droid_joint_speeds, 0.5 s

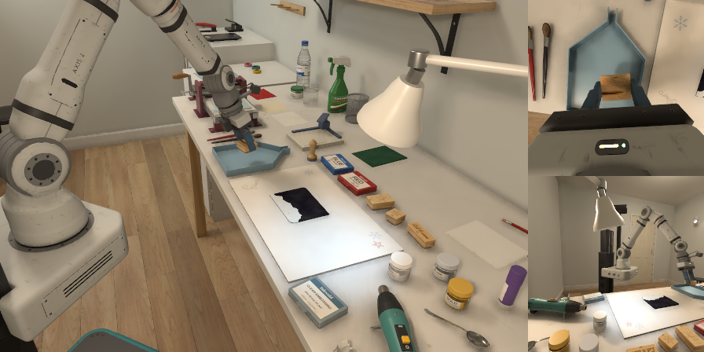R joints 18 31 111 -18 18 31, 599 -194 72, 30 -20 -93, -54 -84 1, 50. Torso joints 417. Camera -380 -691 583, 79 36 -49, 41 -91 0

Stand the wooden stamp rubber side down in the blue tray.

[-0.11, 0.11, -0.07, -0.12, -0.02, 0.20, 0.64, 0.000]
